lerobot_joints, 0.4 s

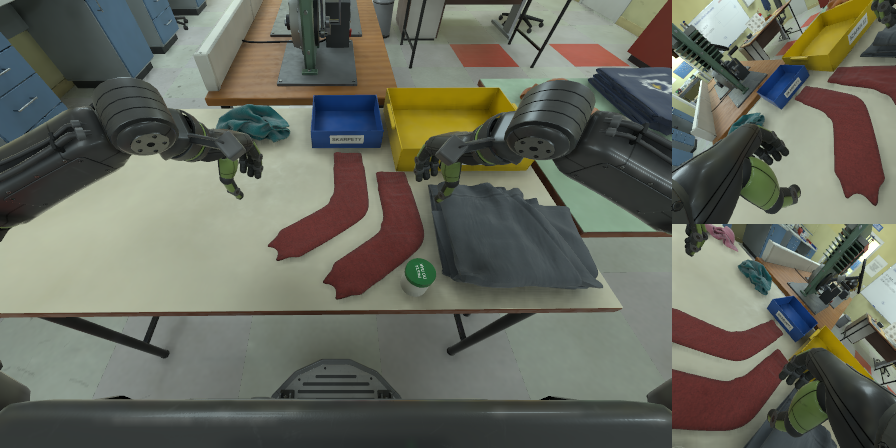R joints 71 58 -60 125 64 -80 44, 449 -181 151, 0 1 -100, 94 34 0, 44, tips 15 17 125, 21 76 126, 4 76 126, -13 77 122, -27 78 110. L joints 72 56 -62 123 63 -79 44, 459 173 149, 0 -1 -100, -94 34 0, 44, tips 15 -18 124, 21 -76 125, 4 -76 126, -12 -77 122, -27 -79 109. Torso joints 335. Base. Head 0 54. Camera 95 0 514, 59 0 -81, 0 -100 0
{"right_j1.pos": 70.5, "right_j2.pos": 57.6, "right_j3.pos": -59.8, "right_j4.pos": 125.4, "right_j5.pos": 63.7, "right_j6.pos": -79.6, "right_j7.pos": 43.6, "right_grip.pos": 46, "right_thumb_x.pos": 14.7, "right_thumb_y.pos": 17.0, "right_thumb_z.pos": 124.6, "right_index_x.pos": 21.1, "right_index_y.pos": 76.3, "right_index_z.pos": 125.6, "right_middle_x.pos": 4.2, "right_middle_y.pos": 76.4, "right_middle_z.pos": 125.6, "right_ring_x.pos": -12.7, "right_ring_y.pos": 76.6, "right_ring_z.pos": 122.0, "right_little_x.pos": -27.3, "right_little_y.pos": 78.4, "right_little_z.pos": 109.6, "left_j1.pos": 72.4, "left_j2.pos": 55.7, "left_j3.pos": -62.5, "left_j4.pos": 123.3, "left_j5.pos": 62.9, "left_j6.pos": -78.9, "left_j7.pos": 44.2, "left_grip.pos": 45, "left_thumb_x.pos": 15.0, "left_thumb_y.pos": -17.6, "left_thumb_z.pos": 124.3, "left_index_x.pos": 20.8, "left_index_y.pos": -76.0, "left_index_z.pos": 125.4, "left_middle_x.pos": 3.9, "left_middle_y.pos": -76.4, "left_middle_z.pos": 125.5, "left_ring_x.pos": -12.5, "left_ring_y.pos": -77.0, "left_ring_z.pos": 121.7, "left_little_x.pos": -27.4, "left_little_y.pos": -78.8, "left_little_z.pos": 108.9, "t1.pos": 335.1, "forward.pos": 0.0, "left.pos": 0.0, "turn_left.pos": 0.0, "pan.pos": 0.1, "tilt.pos": 54.0}

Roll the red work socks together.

{"right_j1.pos": 70.9, "right_j2.pos": 55.0, "right_j3.pos": -60.1, "right_j4.pos": 120.9, "right_j5.pos": 64.1, "right_j6.pos": -78.5, "right_j7.pos": 39.7, "right_grip.pos": 42, "right_thumb_x.pos": 14.7, "right_thumb_y.pos": 18.2, "right_thumb_z.pos": 124.6, "right_index_x.pos": 21.1, "right_index_y.pos": 74.3, "right_index_z.pos": 125.6, "right_middle_x.pos": 4.3, "right_middle_y.pos": 75.2, "right_middle_z.pos": 125.6, "right_ring_x.pos": -12.7, "right_ring_y.pos": 74.6, "right_ring_z.pos": 122.0, "right_little_x.pos": -27.3, "right_little_y.pos": 76.4, "right_little_z.pos": 109.6, "left_j1.pos": 72.1, "left_j2.pos": 52.0, "left_j3.pos": -63.3, "left_j4.pos": 127.0, "left_j5.pos": 61.8, "left_j6.pos": -80.3, "left_j7.pos": 46.4, "left_grip.pos": 41, "left_thumb_x.pos": 15.0, "left_thumb_y.pos": -18.8, "left_thumb_z.pos": 124.3, "left_index_x.pos": 20.8, "left_index_y.pos": -74.0, "left_index_z.pos": 125.4, "left_middle_x.pos": 3.9, "left_middle_y.pos": -74.3, "left_middle_z.pos": 125.5, "left_ring_x.pos": -12.5, "left_ring_y.pos": -75.0, "left_ring_z.pos": 121.7, "left_little_x.pos": -27.4, "left_little_y.pos": -76.8, "left_little_z.pos": 108.9, "t1.pos": 335.1, "forward.pos": 0.0, "left.pos": -0.1, "turn_left.pos": 0.0, "pan.pos": 0.1, "tilt.pos": 54.1}
